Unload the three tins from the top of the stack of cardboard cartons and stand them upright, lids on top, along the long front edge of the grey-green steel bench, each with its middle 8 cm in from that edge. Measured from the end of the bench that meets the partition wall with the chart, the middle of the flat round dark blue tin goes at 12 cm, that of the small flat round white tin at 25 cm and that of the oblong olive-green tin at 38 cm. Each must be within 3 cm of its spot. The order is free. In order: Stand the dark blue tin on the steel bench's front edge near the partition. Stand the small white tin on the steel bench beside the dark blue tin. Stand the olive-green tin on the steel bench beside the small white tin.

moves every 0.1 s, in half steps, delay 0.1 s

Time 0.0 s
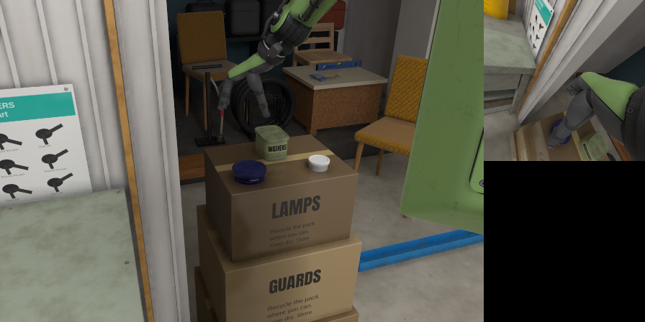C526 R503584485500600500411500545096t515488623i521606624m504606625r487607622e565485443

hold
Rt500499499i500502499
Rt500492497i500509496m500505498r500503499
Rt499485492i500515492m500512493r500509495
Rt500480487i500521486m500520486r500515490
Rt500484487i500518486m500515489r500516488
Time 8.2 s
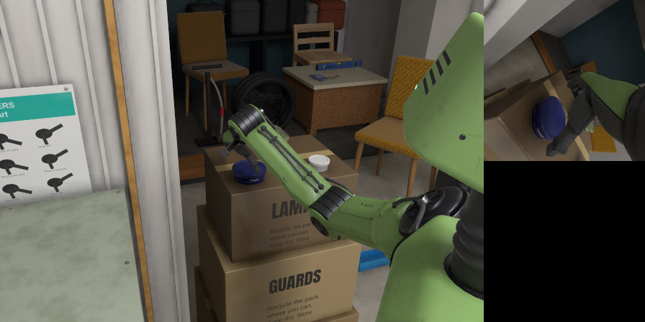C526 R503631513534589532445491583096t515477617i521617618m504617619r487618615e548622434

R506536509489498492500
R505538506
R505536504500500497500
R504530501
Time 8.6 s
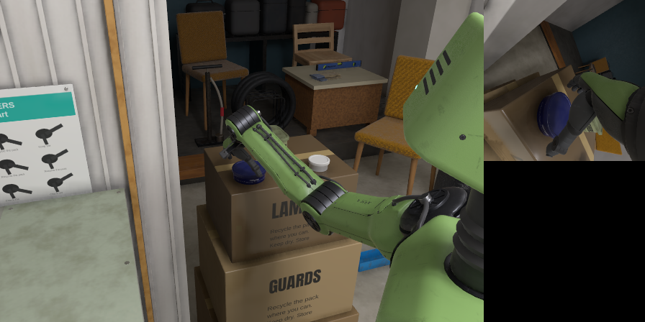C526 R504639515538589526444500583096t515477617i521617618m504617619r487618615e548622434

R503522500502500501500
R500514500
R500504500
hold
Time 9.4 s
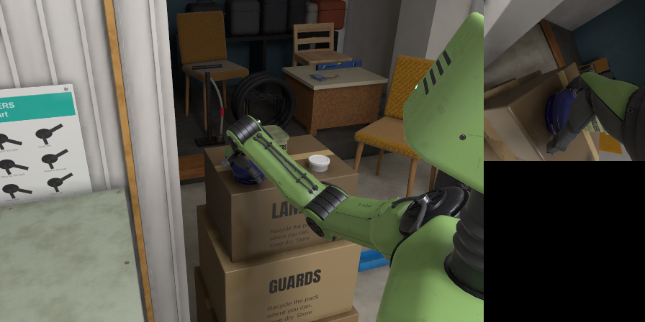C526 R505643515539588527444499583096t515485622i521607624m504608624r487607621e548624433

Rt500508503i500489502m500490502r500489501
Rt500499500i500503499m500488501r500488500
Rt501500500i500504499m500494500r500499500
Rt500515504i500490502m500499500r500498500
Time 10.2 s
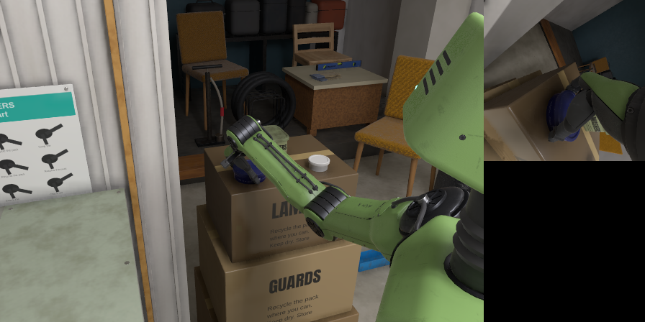C526 R505643515539588527444499583087t517495624i521595626m504600625r487602621e549624433

Ri500477500r501489502
Rt497536502i500479500
Rm500485500r501491501
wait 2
R501496498
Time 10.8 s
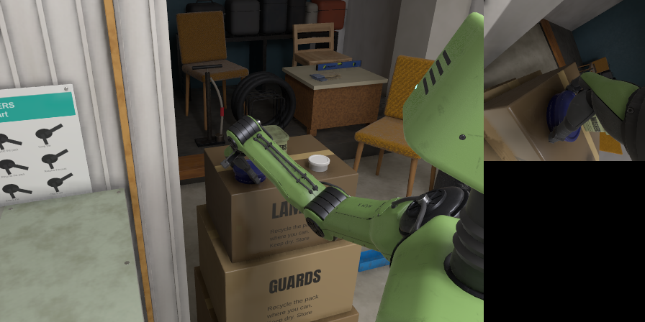C526 R505643515539588527444499583087t516494625i521593625m504599625r487601621e549624433

R500488497
R500470500
R498452496
R488438473500496500500
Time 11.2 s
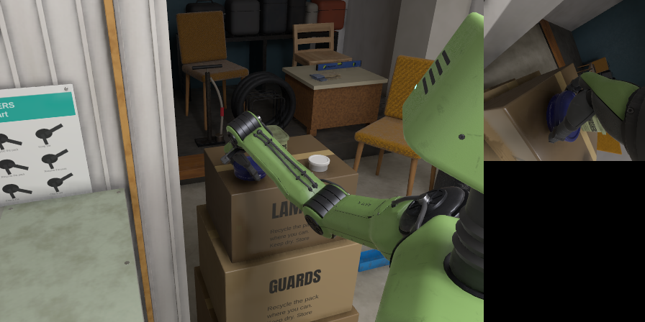C526 R504636514538588527444499583086t515495625i522593626m503599625r487602621e548622434

R474434445501490498500t497535502i498481500r502490502
R464446422501486498500
R459462409501484498500
R455474403498480499500
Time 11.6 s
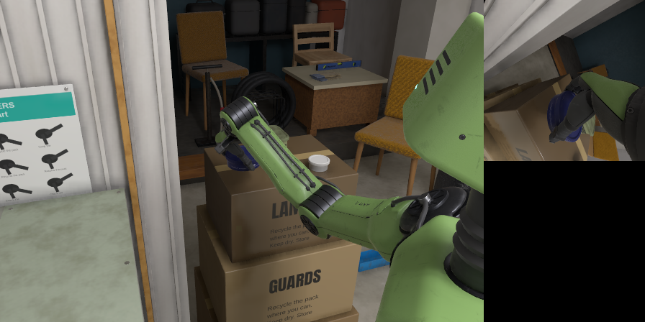C526 R497626500536588531436498577087t514494625i522592625m503599625r487602622e545624432

R452480404498478499500
R450484404498474499500
R444486408498470499500
R435488413499468502500
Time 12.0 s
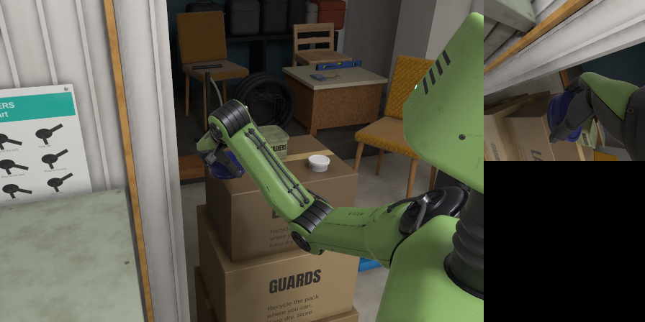C526 R486622480530588538422499563087t514494625i522592625m503599625r487602622e538629425

R428490420499466502500
R419490428497464500500
R411490438497464500500m502484499
R407492444499466502500
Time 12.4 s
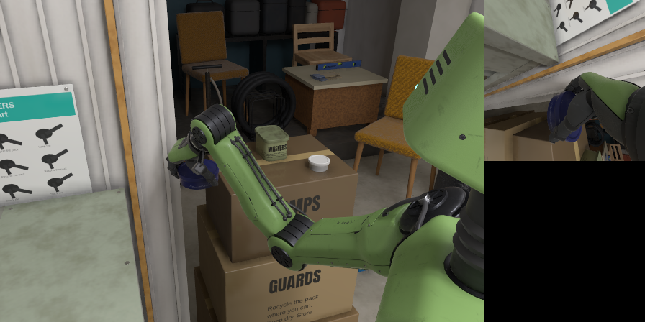C526 R469620465519588543409499541087t514494625i522592625m503599625r487602622e525631416

R405492450499468502500
R404492455500468500500
R404494455500470500500
R401496455500472500500
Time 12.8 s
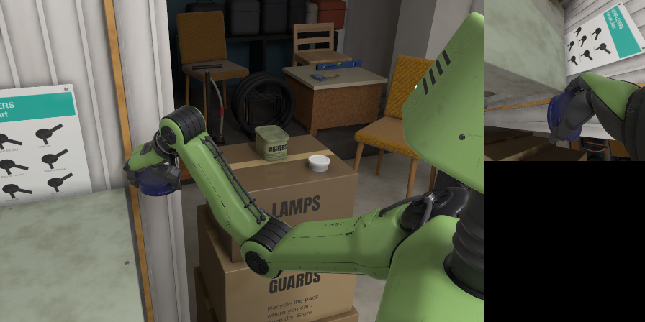C526 R447619455508589546402500518087t514494625i522592625m504599625r487602622e512626407

R403496456502474501500
R409500458502476501500t499534502i497481500r503490501
R415506460502480501500
R427512467502484501500
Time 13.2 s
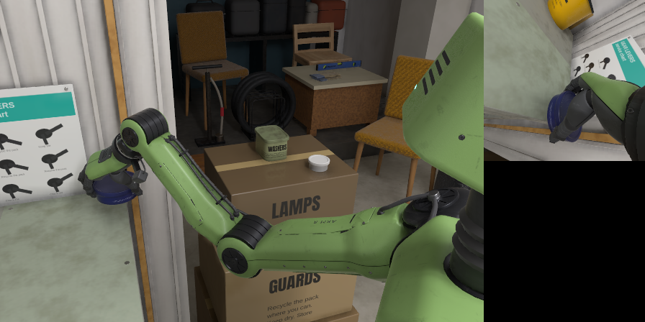C526 R427620446499589547400500499086t514494625i522592625m504599625r487602622e503618400

R444520475502488501500
R469530484
R492532494
R500522500500500500500
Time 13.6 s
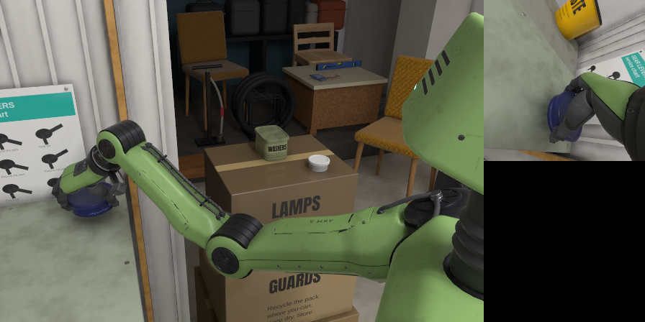C526 R419626443496588547400499494086t514494625i522592625m504599625r488602622e501618397

hold
hold
R501498498t500533502i497481500m502484500
R501500498
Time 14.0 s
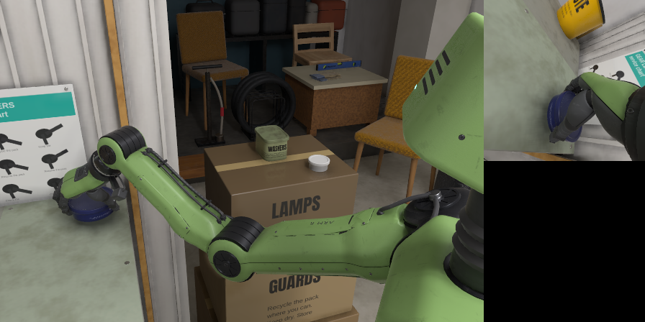C526 R419627443496588547400499493086t514494625i522592625m504599625r488602622e501618397

R501506496499502502500
R499512492498504503500
R499514492496504505500
R499514494498504503500t499524503i498486501m501489500r501492501
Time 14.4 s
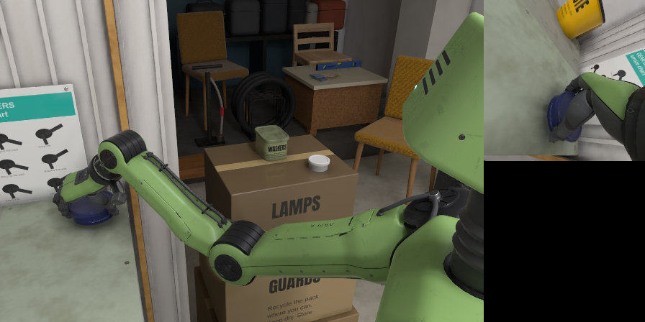C526 R418629441495589545400497495086t515495625i521592625m505598626r488601622e501621396

R499512494496502502500t500508501i499495500m500496500r500497501
R499508494t500499499i500501500m500501500r500501500
R501502496499500502500t500499499i500502500m500502500r500502500
R501496498t500497498i500504500m500503500r501503500
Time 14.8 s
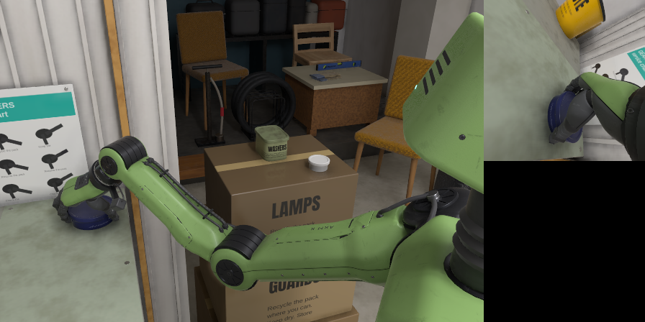C526 R418631440495590543400496497090t515492623i521594625m505600626r487603622e502622395

Rt500495498i500504500m500504500r500504500
R500498500500500500500t500489495i500517495m500513495r500511495
Rt500488495i500517494m500513495
Rt500493497m499509496
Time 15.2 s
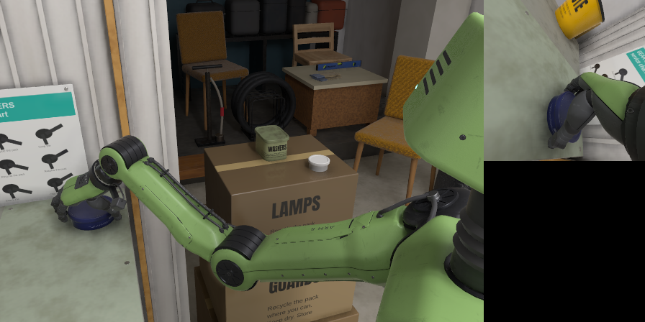C526 R418631440495590543400496497096t515481618i521611621m505613621r487614617e502622396

R500494500t500498500
R499466494
R504438491499500502500
R529432502497510508500
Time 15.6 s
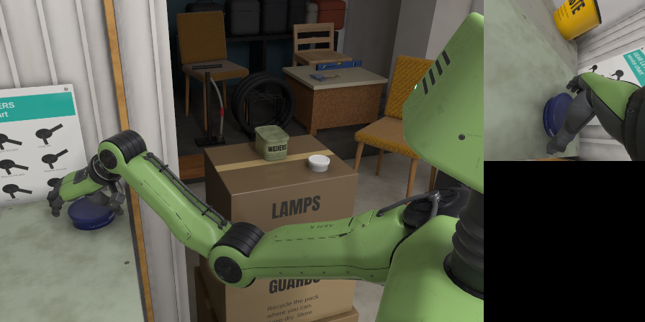C526 R419624440494590543400495497096t515480619i521614619m504615621r487615617e500619396

R556442519493524512500
R571464532491530516500
R575482537491532516500t500505503i500497502m500495503r500497502
R577494538492532514500t500513506i500489506m500487505r500489505
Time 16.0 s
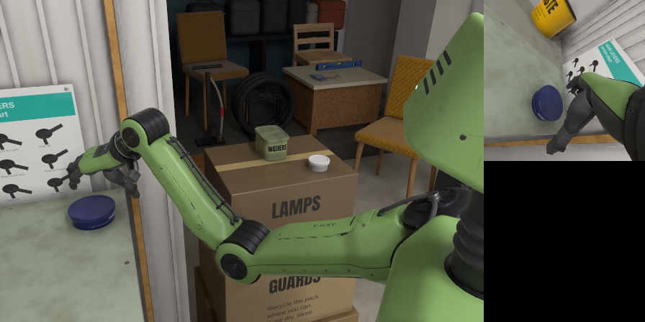C526 R432615445492592539403484518096t515481620i521613620m504614621r487614617e506624401

R575496540492534514500t500513505m500487504r500489504
R575500540492534514500t500506502i500489503m500490501r500490503
R575502540494534515500t500501500i500496501m500496500r500494501
R575504540495534514500i500497500
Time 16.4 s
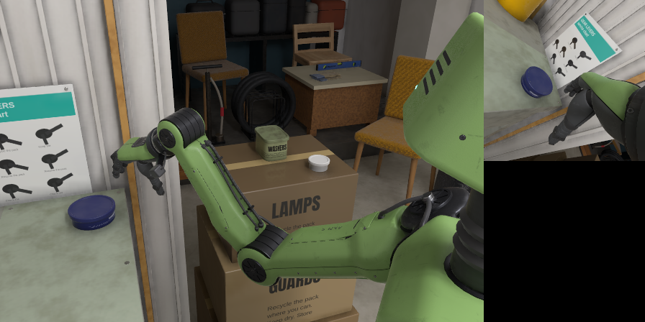C526 R449614453491593536413475542094t515492624i521600625m504600625r487601622e517631408

R575504540495534514500r500499500
R575504540494534511500t500502500i500499500
R574506541494534511500t500503501
R573506543496534512500
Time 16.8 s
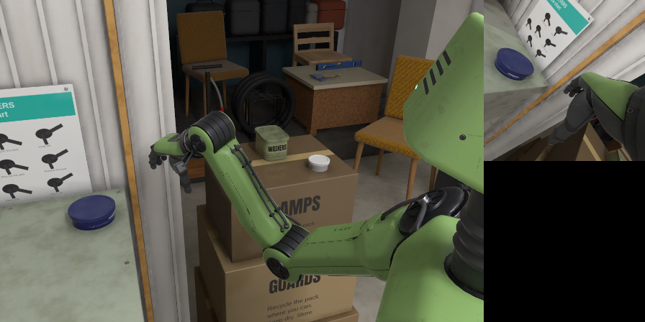C526 R465615461490593534430469564092t515493624i521599625m504600625r487600622e530635416

R573508543496534512500
R570506543496534512500
R569506545497534510500
R568508546497536510500
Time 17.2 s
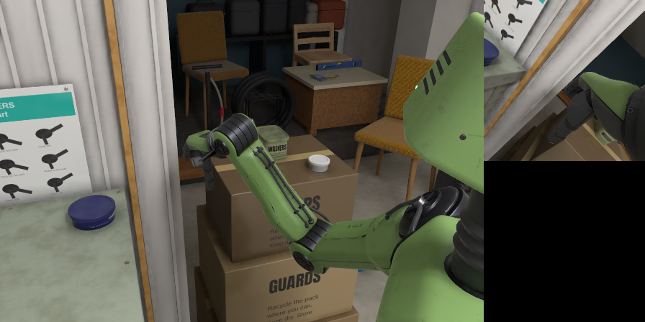C526 R480617471491593534452466581090t515494625i521599625m504600625r487600622e544636424

R567508548497536510500
R564508548497536510500
R564508548497536510500
R563508545498534509500
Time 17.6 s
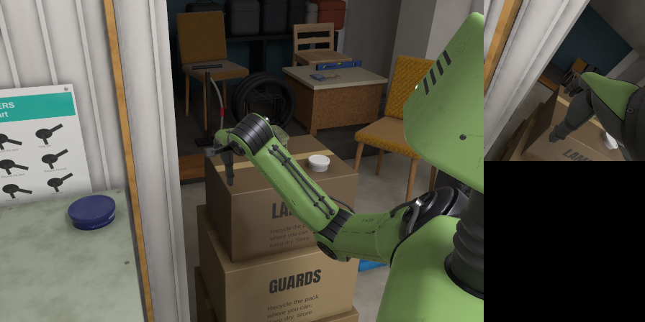C526 R496619483492594534482465592090t515494625i521599625m504600625r487600622e557633429

R563508545498534509500
R562510547498536509500
R562508547498536509500
R562508547500536510500
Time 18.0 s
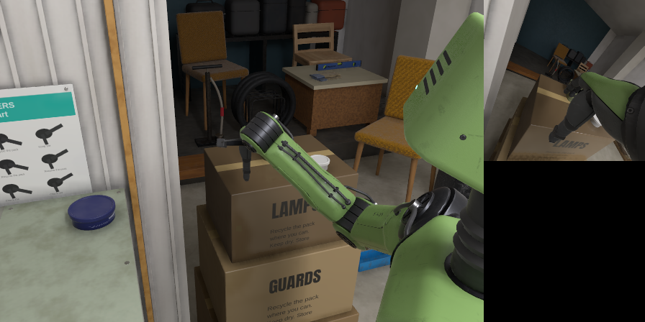C526 R510621493495594535510466594090t515494625i521599625m504600625r487600622e567628434

R562508544500536510500
R562510544500536510500
R560510543500536510500
R560510543500536510500
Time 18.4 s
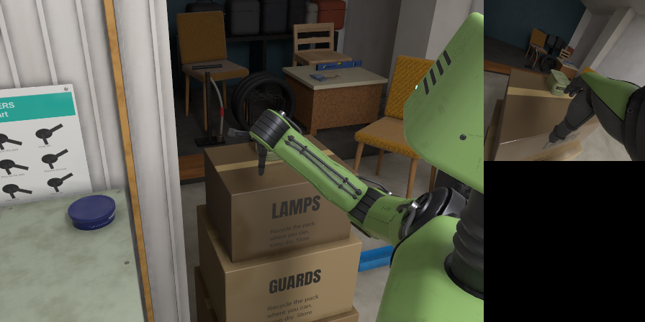C526 R521623502496593536534468588090t515494625i521599625m504600625r487600622e573624436

R560510543501534508500
R561510541501534508500
R561510541502536511500
R563508540502536511500
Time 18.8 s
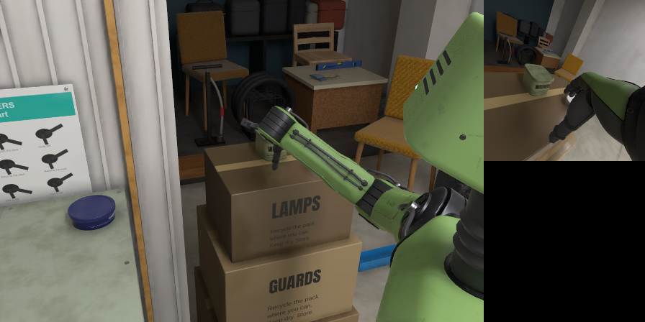C526 R535625511498593537559471575090t515494625i521599625m504600625r487600622e577620438

R563510540502534511500
R564510538502534511500
R562510537503534512500
R559508535503532512500
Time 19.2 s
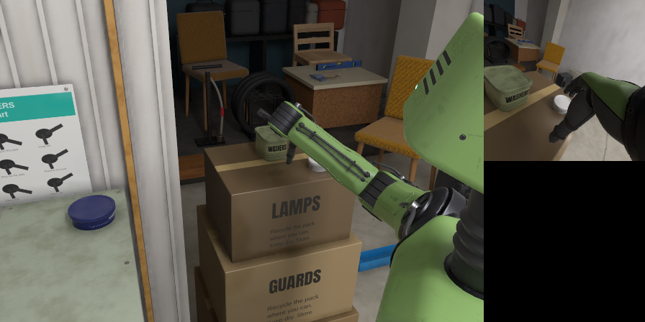C526 R548628520500593538579477557090t515494625i521599625m504600625r487600622e579616439

R557508531503530510500
R548508523503524510500
R537506518502518507500
R520502510502510504500
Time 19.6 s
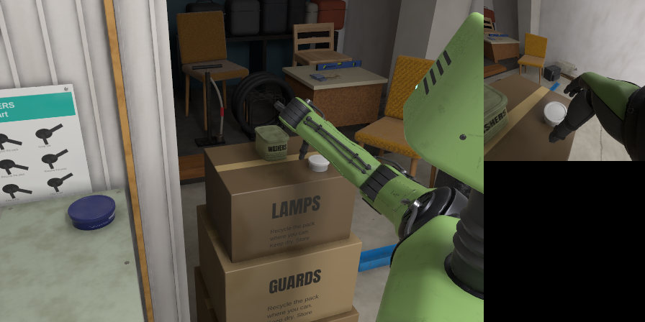C526 R559630526500592539590482540090t515494625i521599625m504600625r487600622e579613440

R506500502
hold
hold
R503508510502504507500
R504518521503508512500
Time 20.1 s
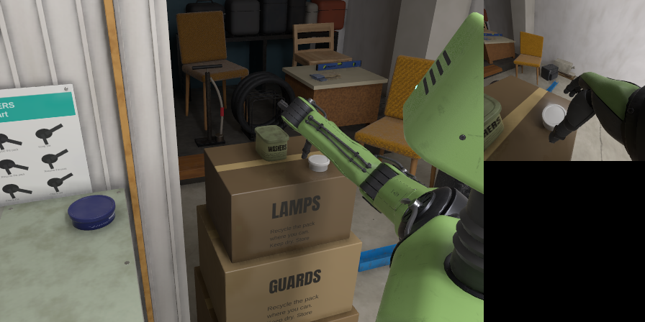C526 R560630527500592540591483539090t515494625i521599625m504600625r487600622e578613441

R503530522503508512500
R502538517504506508500
R500538510502502504500
R499534504t500503500i500496500m500495500r500496500
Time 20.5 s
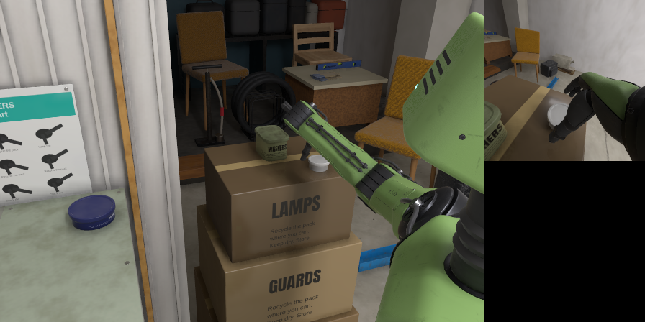C526 R560637531495591542594489533090t515494625i521599625m504600625r487600622e576614440

R499528502500498500500t500510500i500488500m500488500r500489500
R499522502t500510499i500488500m500488500r500489500
R500512500t500509499i500489500m500488500r500489500
Rt500510500i500488500m500488500r500489500
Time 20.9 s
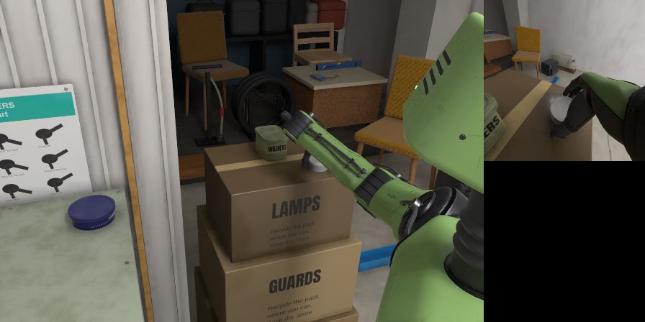C526 R560642532495591542593490534068t515504625i521587625m504588625r487589622e576616440

Rt500512500i500488500m500488500r500488500
Rt500506500i500493500m500493500r500489500
Rt501508500i499496500m500501500r500497500
Rt502518498i499491499m500499499
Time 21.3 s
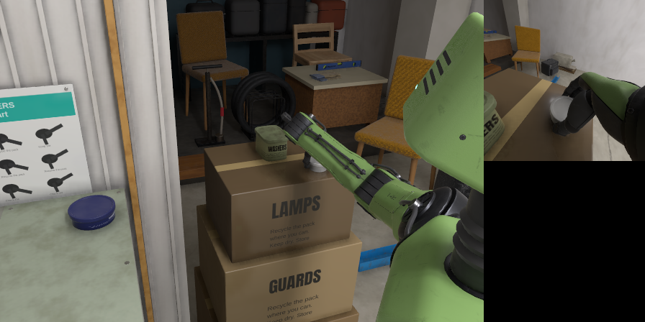C526 R560643532495591542593490534055t515509624i521581626m504578626r487575622e576616440

Rt502527496i499486498m500496498
Rt502524496
Rt501524496i500480497m501490498r500497500
hold
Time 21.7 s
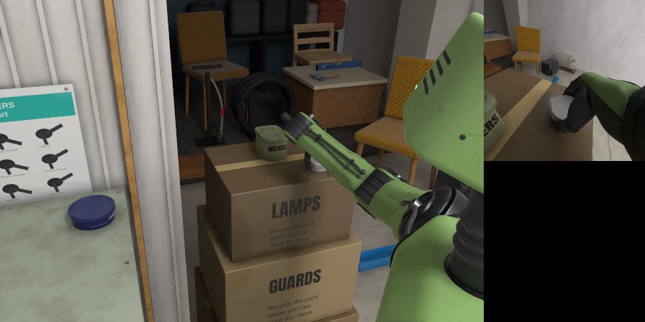C526 R560643532495591542593490534052t515514624i521582626m504579625r487576622e576616440

R498498499
hold
R500498497
hold
hold
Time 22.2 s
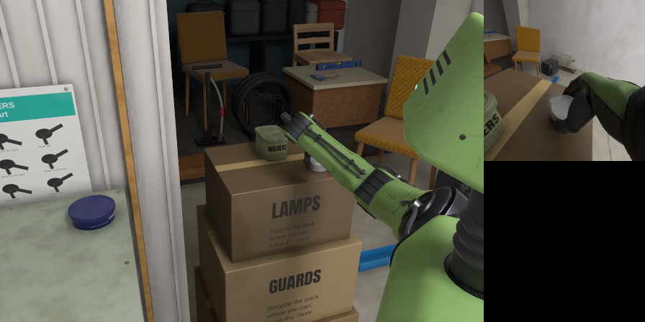C526 R560642532495591542593490534052t515514624i522582626m504579625r487574622e576616440

hold
R501472498
R494444495
R467436480500492500500
R438444463500484497500t503524496
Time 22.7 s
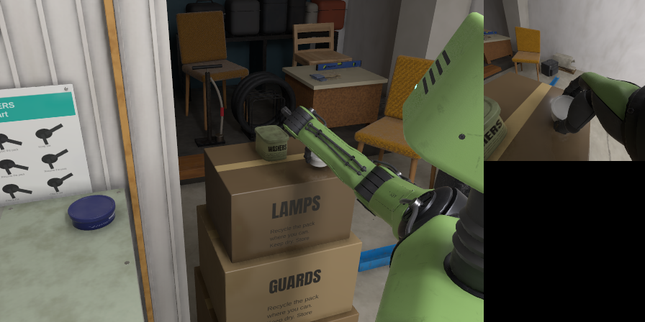C526 R559635531494591542593490535052t515514624i522582626m504579625r487574622e576614440

R421458452500478497500
R414470448498474499500
R412478444498472499500
R412482441500470500500
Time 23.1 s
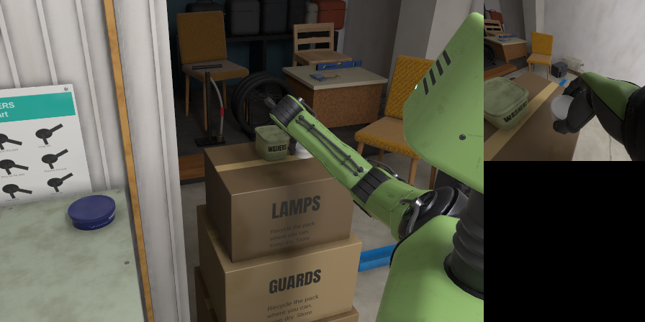C526 R541626520488591540585489551052t516514624i522582626m504579625r487574622e572617439

R413486439500468500500
R414488438500468500500
R415488436499466502500
R417490434497466500500
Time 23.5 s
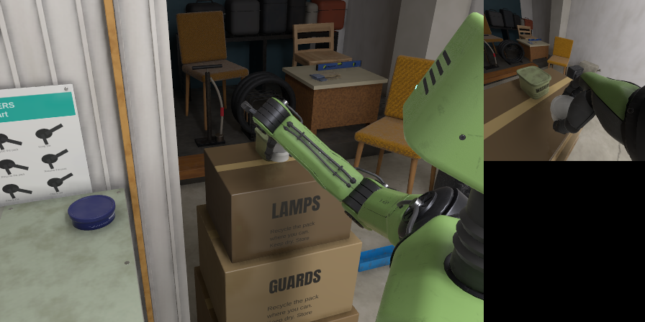C526 R520623505478591536568488572052t516514624i522582626m504579625r487574622e567623437

R418490433499464502500
R418492433499464502500
R421492432499464502500
R421492432499462502500
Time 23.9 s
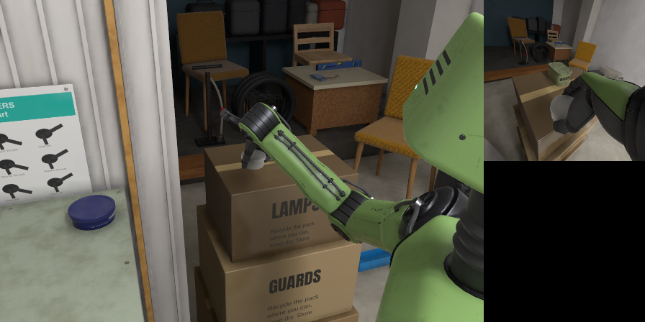C526 R502621490469591528547489588052t516514624i522582626m504579625r487574622e558629433

R422494431499462502500
R423494429499464502500
R425494430499464502500
R425494430500462500500
